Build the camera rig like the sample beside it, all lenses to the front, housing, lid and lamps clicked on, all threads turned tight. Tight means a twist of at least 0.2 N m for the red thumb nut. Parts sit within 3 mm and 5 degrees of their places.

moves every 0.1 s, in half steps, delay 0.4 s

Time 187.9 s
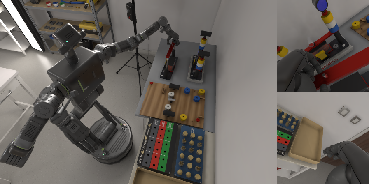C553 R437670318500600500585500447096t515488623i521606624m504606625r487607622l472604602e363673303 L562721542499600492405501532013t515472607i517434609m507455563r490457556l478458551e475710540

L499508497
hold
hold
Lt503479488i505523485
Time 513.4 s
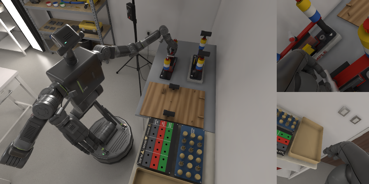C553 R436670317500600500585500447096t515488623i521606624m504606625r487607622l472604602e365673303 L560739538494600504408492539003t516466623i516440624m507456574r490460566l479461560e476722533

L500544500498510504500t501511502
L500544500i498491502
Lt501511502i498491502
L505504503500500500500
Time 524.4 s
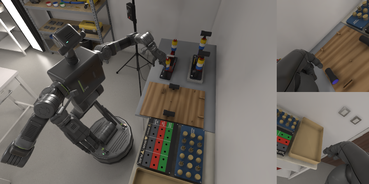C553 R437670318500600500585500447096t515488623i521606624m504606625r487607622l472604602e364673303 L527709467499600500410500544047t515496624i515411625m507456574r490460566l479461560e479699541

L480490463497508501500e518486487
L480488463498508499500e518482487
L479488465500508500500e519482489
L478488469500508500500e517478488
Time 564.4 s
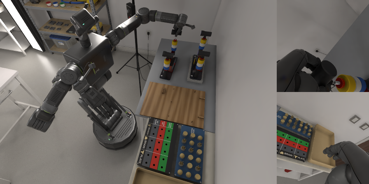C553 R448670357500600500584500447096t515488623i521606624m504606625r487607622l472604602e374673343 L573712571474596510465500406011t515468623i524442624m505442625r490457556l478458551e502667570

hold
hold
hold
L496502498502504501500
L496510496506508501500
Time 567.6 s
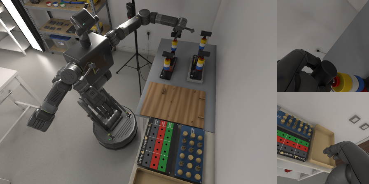C553 R448670357500600500584500447096t515488623i521606624m504606625r487607622l472604602e374673343 L572718570473595512465502406012t516468623i524441625m507441625r490457556l478458551e503670570

L494506499
L494508499499502502500i500522491
L494510499
L495510497t501466484i503524490m501519488
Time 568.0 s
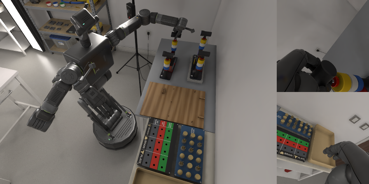C553 R448670357500600500584500447096t515488623i521606624m504606625r487607622l472604602e374673343 L572718570472595512465501406012t516468623i522441625m505442625r490457556l478458551e503670570

L494514499
L494518499
L496524500t500466485i499522491
L496526500t503464482i498521491m502516491
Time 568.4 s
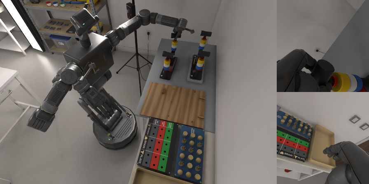C553 R448670357500600500585500447096t515488623i521606624m504606625r487607622l472604602e374673343 L572719570472595512464501407011t518468623i516440625m504443624r490457556l478458551e503670570

L494526499
hold
hold
L493514501
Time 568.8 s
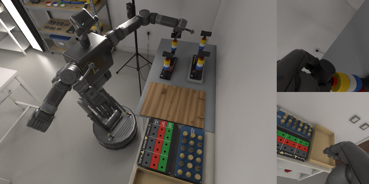C553 R448670357500600500585500447096t515488623i521606624m504606625r487607622l472604602e374673343 L572720570472595512464501407010t517467623i520440625m503443624r490457556l478458551e503670570

L493504501
L493496501
L491488500
L491486500
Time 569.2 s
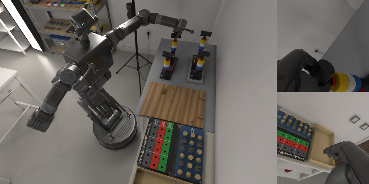C553 R447670357500600500585500447096t515488623i521606624m504606625r487607622l472604602e374673343 L572720570472595511463500407010t516466622i516439625m501443624r490456555l478458550e503671570

hold
hold
hold
hold
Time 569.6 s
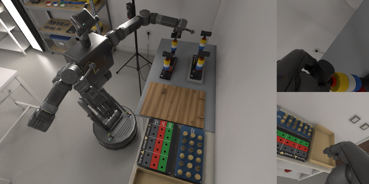C553 R448670357500600500584500446096t515488623i521606624m504606625r487607622l472604602e374673343 L572720570471595511463500407010t516467623i517439625m501443624r490457556l478458551e503671570

hold
L497492496t503473489i504518494m504514493
L497494496t501490497i501506498m502504498
Lt500501500i499500500m499500500
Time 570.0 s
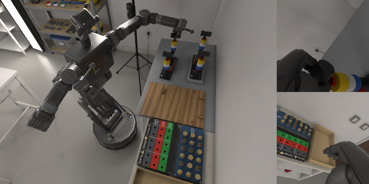C553 R448670357500600500585500447096t515488623i521606624m504606625r487607622l472604602e374673343 L572720570471595511464500407011t516467623i517439625m501443624r490457556l478458551e502671571

Lt498501500i497499500m497499500
Lt499502500i499499500
Lt500502500i499499500m499499499
Lt500506500i500495499m500493499r500501502l500501501
Lt499511501i501488499m501485499r500503503l500501503
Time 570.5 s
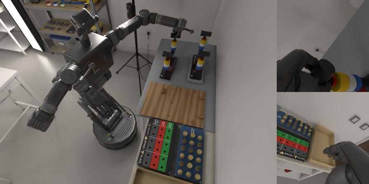C553 R448670357500600500584500447096t515488623i521606624m504606625r487607622l472604602e374673343 L571720570471595511464500407013t517468623i518437625m502441625r490457556l478458551e502671571

Lt499514501i505481499m504479499r500502506l501502506
Li504489500m505486500r500500505
Lt500506501i504497501m504495501r500500503l500500502
Li503502501m502501501r500500502l500500502
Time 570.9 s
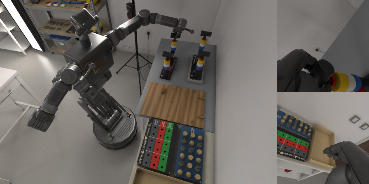C553 R448670357500600500584500447096t515488623i521606624m504606625r487607622l472604602e374673343 L572720570471595511464500407020t516471623i517434625m500437625r490457556l478459551e503671570

Lt500501500r500500502
Li501501500r500500503
L497494501500496500500t500502500i501500500r500500503l500500502
L500478504500482500500r500500504e511484483
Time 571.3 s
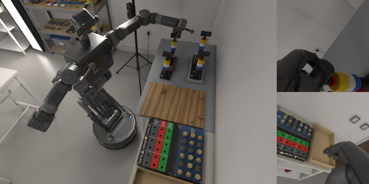C553 R448670357500600500584500447096t515488623i521606624m504606625r487607622l472604602e374673343 L572719570471595511464500407051t515484624i521419625m505419625r490459562l478460556e503671570

L502462505498470499500t500501500l501500501e519476471
L502466501498476499500r500501500
Lt500497500i500503500m501503500
Lt500495500i500505500m501505500r500500499
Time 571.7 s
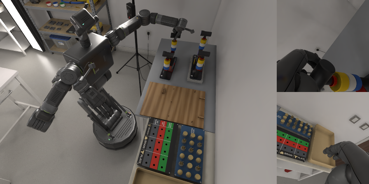C553 R448670357500600500585500447096t515488623i521606624m504606625r487607622l472604602e374673343 L571719570471595511466500406051t515486624i524420626m506420625r490459565l478461559e503670570

Lt500495500i500505500m500505500
Lt500496500i500506500m500505500
Lt500496500i500506500m500505500
Lt500496500i500506500m500505500
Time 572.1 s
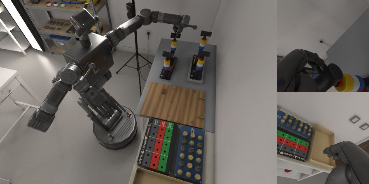C553 R448670357500600500585500447096t515488623i521606624m504606625r487607622l472604602e374673343 L572714570470595506480500402048t515485624i524422626m506422625r490460566l479461559e505667566

Lt500496500i500501500m499500500
Lt500496500m500499500
Lt501486497i499509498m500508498r500500499l500500499
Lt503471491i498518495m500516494r500500497l500500497
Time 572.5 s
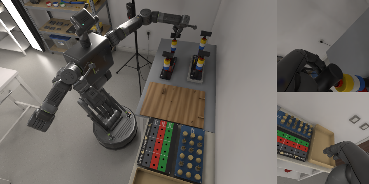C553 R448670357500600500585500447096t515488623i521606624m504606625r487607622l472604602e374673343 L572714570470595506479500402037t515480624i524429626m507428625r490460566l479461559e505667566

Lt504461484i497524492m499522491
Lr500500497l501500498
Lt504460483i497523492m499521492r500500497l501499498
Ll501499498
Lr500500497l500500498
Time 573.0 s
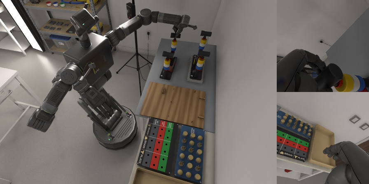C553 R448670357500600500585500447096t515488623i521606624m504606625r487607622l472604602e374673343 L572714570470595506479500402031t515476624i524431625m507429625r490460564l479460557e505667566

Lt504461483r500500497l500500498
L498496499
L498496499500500500500r500499497l500499498
hold
L496496498500508500500
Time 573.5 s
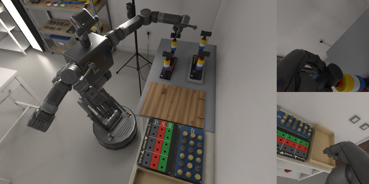C553 R448670357500600500585500447096t515488623i521606624m504606625r487607622l472604602e374673343 L572714570470595506479500402031t515476624i525431625m507429625r490460560l479460554e505667566

L497496496500516500500
L499496497500520500500i496524492r499499499l500499499
L499496497500518500500
L499494497500512500500
Lt500461483r500498499
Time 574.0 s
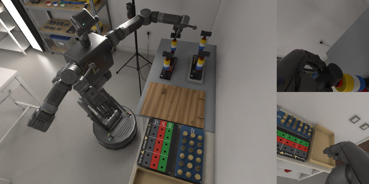C553 R448670357500600500585500447096t515488623i521606624m504606625r487607622l472604602e374673343 L572714570470595507476500403031t516476624i525431625m507430625r490459557l479459552e505667566

L499494497
L499494497501502498500
hold
Lt498461484
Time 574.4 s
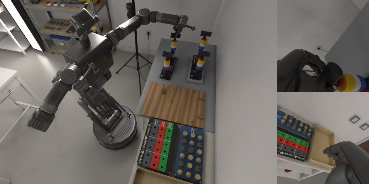C553 R448670357500600500585500447096t515488623i521606624m504606625r487607622l472604602e374673343 L572714570470595510467499406031t519476624i524430626m506431625r490458556l478458551e503668569

hold
L499494497500508500500
L500496496500516500500
L500498496501518498500t497461483
L500498496501518498500
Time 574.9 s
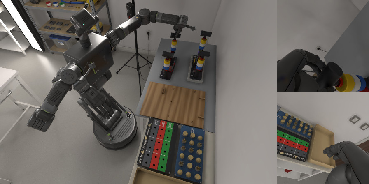C553 R448670357500600500585500447096t515488623i521606624m504606625r487607622l472604602e374673343 L572714570470595510467500406031t519476624i524430626m506431625r490457556l478458551e503668569

L500498496501520498500t495461483
L500498496500520500500
Lt492462484i498527491m500518492
hold
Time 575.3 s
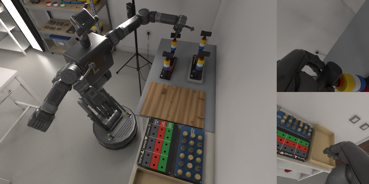C553 R448670357500600500585500447096t515488623i521606624m504606625r487607622l472604602e374673343 L572714570472595512459499409030t520476624i523429626m506431625r490457556l478458551e502669571

Lt490462484
hold
L502498496503504499500t489462483
L502498496503494499500
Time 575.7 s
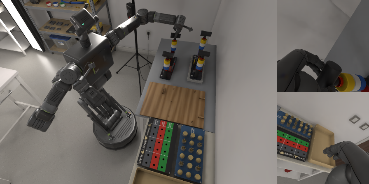C553 R448670357500600500585500447096t515488623i521606624m504606625r487607622l472604602e374673343 L571714570472595514452499412030t522475624i523428626m506432625r490457556l478458551e500670573

L502498496501484498500t488462483
L503498499500478500500
L502498501500476500500t489462483i498526491
L500496500500478500500
L498494499500484500500
L498490499500492500500i497522492
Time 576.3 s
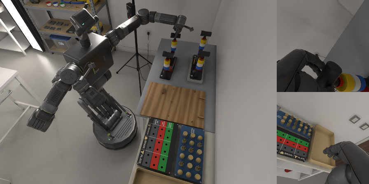C553 R448670357500600500584500447096t515488623i521606624m504606625r487607622l472604602e374673343 L572714570472595512459500409030t520475624i523429626m506431625r490457556l478458551e502669571

L496486498e499490497
L496482498
L496478498
hold
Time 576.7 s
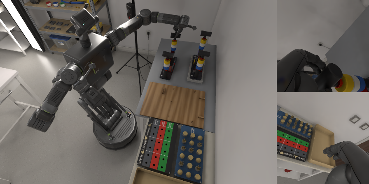C553 R448670357500600500584500446096t515488623i521606624m504606625r487607622l472604602e374673343 L572714571470595508475500403031t514477624i525431626m507431625r490457556l478458551e505668567

Lt506459483i497522493m499520492
hold
hold
L498480499
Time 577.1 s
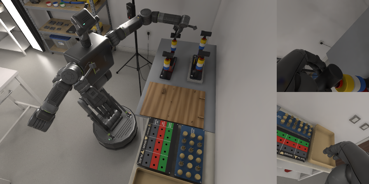C553 R449670357500600500584500446096t515488623i521606624m504606625r487607622l472604602e374673343 L572714571469595508477500403031t513477624i524431626m507431625r490457556l478458551e505667566

L498478499
L498474499
L497474501
L497476501
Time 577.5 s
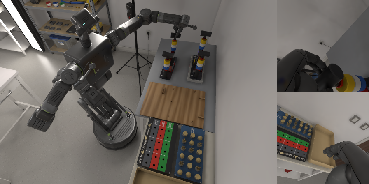C553 R448670357500600500584500447096t515488623i521606624m504606625r487607622l472604602e374673343 L572713570469595507476500403031t516478624i525432626m507431625r490457556l478458551e505667567

hold
hold
hold
L497486501
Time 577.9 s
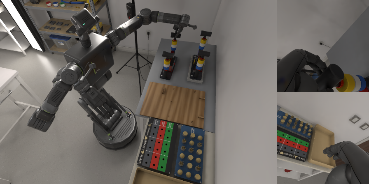C553 R448670357500600500584500446096t515488623i521606624m504606625r487607622l472604602e374673343 L572712570469595507476500403031t517478624i525432626m507432625r490457556l478458551e505667567

L497492501
L498494499
L498496499
L497498496
L496498494
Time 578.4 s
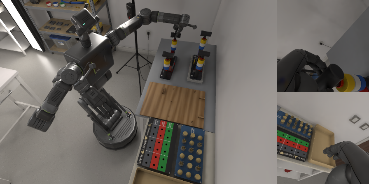C553 R448670357500600500585500447096t515488623i521606624m504606625r487607622l472604602e374673343 L572712570469595507476500403031t517478624i525432626m507432625r490457556l478458551e505667567

hold
Lt502468489i497517495m498515494
Lt500489498i499506499m499506499
Lt500501500i500500499m501500500
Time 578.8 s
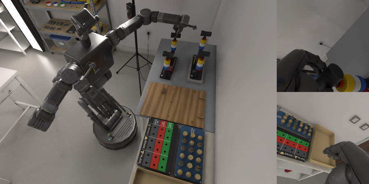C553 R448670357500600500585500447096t515488623i521606624m504606625r487607622l472604602e374673343 L572714571470595508476500403031t516477624i525432626m507431625r490457556l478458551e505667567

Lt500502500i500499500m501500500
Lt500502500m500500499
Lt500503500i500500499m500500499
Lt500506500i499498499m500497499r500501501l500501501
Lt499508500i499492499m499491499r500501502
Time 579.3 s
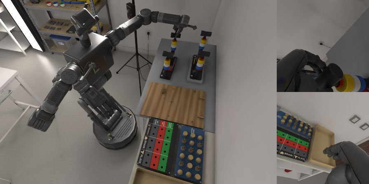C553 R448670357500600500585500447096t515488623i521606624m504606625r487607622l472604602e374673343 L572714571470595508476500403034t516478625i525429626m507429626r490457556l478458551e505667567

Lt499509500i498489499m498487499r500502506l501502505
Lt499505500i499492500m499492500r500501504l500501503
Li499498500m500499500r500503504l501501506
Li500501500m500503500r500501505
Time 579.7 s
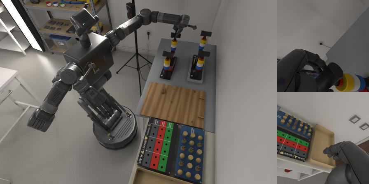C553 R448670357500600500584500447096t515488623i521606624m504606625r487607622l472604602e374673343 L572713571470595508476500403041t516481624i525426626m508426626r490457556l478458551e505667567

L497498501l501501504
Li500501500r500499503
hold
L498496499
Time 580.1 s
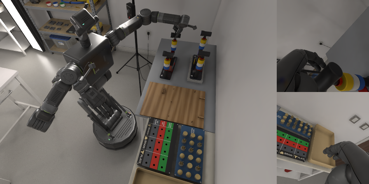C553 R448670357500600500584500447096t515488623i521606624m504606625r487607622l472604602e374673343 L572713570470595507476500403058t515489624i524416625m507415625r490459561l478460555e505667566

hold
hold
hold
hold
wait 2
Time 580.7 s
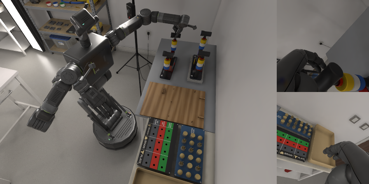C553 R448670357500600500585500447096t515488623i521606624m504606625r487607622l472604602e374673343 L572713571470595507476500403056t515489624i524418625m506418625r490460566l479461559e505667567

L497476501
L497454501
L496438498500504500500
L496438498499510497500
L495452497499524497500
L490474497499536497500e472502535
L487484498498548495500
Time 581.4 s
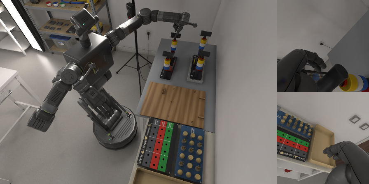C553 R448670357500600500584500447096t515488623i521606624m504606625r487607622l472604602e374673343 L572708571470595507476500403056t515489624i524418625m506418625r490460566l479461559e505666566

L487488498498552495500
L487490498496554496500
L488490496496552496500
L490492497497542496500
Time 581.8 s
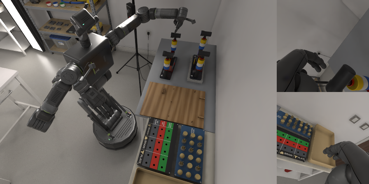C553 R448670357500600500584500447096t515488623i521606624m504606625r487607622l472604602e374673343 L571699570474596512457500410056t515489624i524418625m506418625r490460566l479461559e501665570

L494494499498528499500
L496496498498514499500
hold
hold
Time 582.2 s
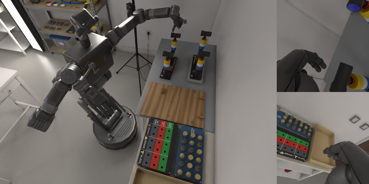C553 R448670357500600500585500447096t515488623i521606624m504606625r487607622l472604602e374673343 L569698570483597518426500433056t515489624i524418625m506418625r490460566l479461559e493672580

hold
L499498497
L501498494 B500501501
L501498489500502500500 B500501503
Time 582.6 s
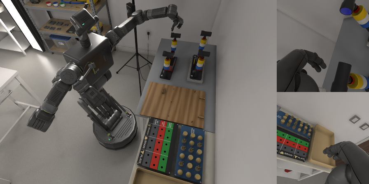C553 R448670357500600500585500447096t515488623i521606624m504606625r487607622l472604602e374673343 L569697570486597519420500440056t515489624i524418625m506418625r490460566l479461559e491676583

L502498487 B500502504
L504498484500502500500 B501502505
L503498479500502500500 B501503506
L505498476500504500500 B501504508
L505496471500504500500 B501505509
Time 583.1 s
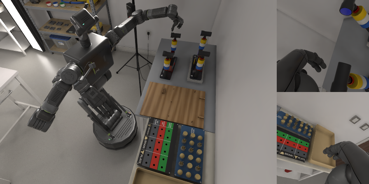C553 R449670357500600500585500447096t515488623i521606624m504606625r487607622l472604602e375673343 L569697570486597519420500440056t515489624i524418625m506418625r490460566l479461559e491675583

L506498470500504500500 B501505511
L505498467500504500500 B501505512
L505498462500506500500 B501506513
L508496457500506500500 B501507514
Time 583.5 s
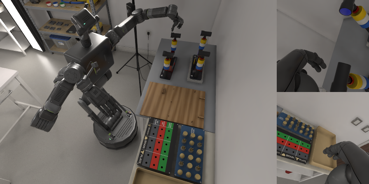C553 R452670359500600500586500449096t515488623i521606624m504606625r487607622l472604602e378673343 L569697570486597519420500440056t515489624i524418625m506418625r490460566l479461559e491674584

L509498455500506500500e515474483 B501507515
L510498453500506500500 B502507516
L510496449500508500500 B502508517
L511498445500508500500 B502509518
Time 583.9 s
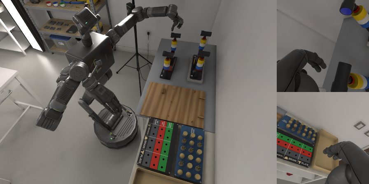C553 R457670363500600500588500452096t515488623i521606624m504606625r487607622l472604602e384673344 L569697570485597519420500440056t515489624i524418625m506418625r490460566l479461559e491671586

L512498444498508499500 B502509519
L510498443498508499500 B502509520
L510498438500508500500 B502509521
L511498436500508500500 B502510521
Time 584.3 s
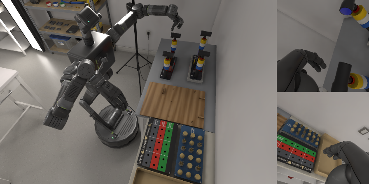C553 R465670367500600500590500456096t515488623i521606624m504606625r487607622l472604602e392673345 L569697570485597520420500440056t515489624i524418625m506418625r490460566l479461559e491666589

L512498435500508500500 B502511522
L512498435500508500500e525476468 B502511523
L513498433500510500500e526476466 B502511524
L514496431498510499500e526478466 B502511524
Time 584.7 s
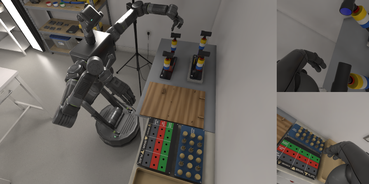C553 R474670374500600500592500461096t515488623i521606624m504606625r487607622l472604602e403673347 L569697570485597519420500440056t515489624i524418625m506418625r490460566l479461559e492662591

L513498428498510499500e527480464 B502512524
L513498428500510500500 B502512525
L514498427500510500500 B502512525
L513496428500510500500 B502511525
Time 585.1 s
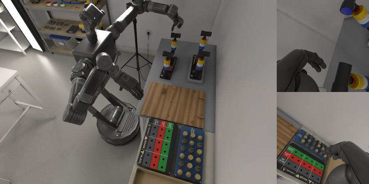C553 R484670382500600500595500468096t515488623i521606624m504606625r487607622l472604602e414673350 L569697571485597520420500440056t515489624i524418625m506418625r490460566l479461559e493658593

L513498424500510500500 B503512526
L513498424498510499500 B503512526
L515498425498510499500e526482457 B503512526
L514498427500510500500 B502512526
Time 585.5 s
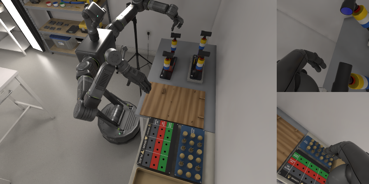C553 R493670391500600500597500475096t515488623i521606624m504606625r487607622l472604602e426673355 L569697571485597519420500440056t515489624i524418625m506418625r490460566l479461559e493654595

L513496428500510500500 B502512526
L511498428500510500500 B502512525
L512498430498510499500 B502512525
L514498427500510500500 B502512525
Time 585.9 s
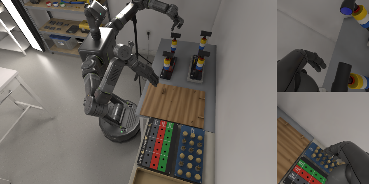C553 R503670402500600500598500482096t515488623i521606624m504606625r487607622l472604602e439673360 L569697571485597519420500439056t515489624i524418625m506418625r490460566l479461559e494651597

L514498431500510500500 B502511525
L511498432500510500500e522490455 B503511524
L510498434498510499500e521490457 B503511523
L512496435499510497500e521492457 B502511523
